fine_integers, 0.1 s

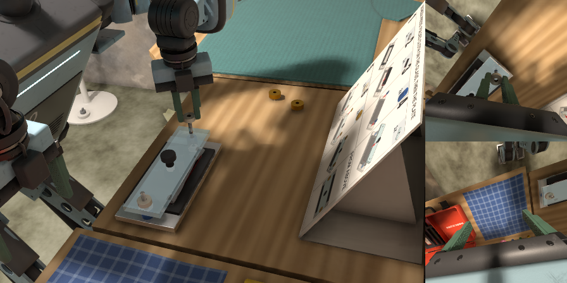R 359 -261 192, 0 0 -100, 0 100 0, 110. L 360 152 92, 1 0 -100, 82 57 0, 24. Camera 799 -549 635, -39 70 -60, 90 42 -9
35885,-26109,19236,8,31413,-4,11000,35981,15215,9161,14531,27796,37,2357

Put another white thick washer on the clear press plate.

35882,-26112,19228,10,31416,-4,11000,35895,15286,8961,14530,27801,41,1934
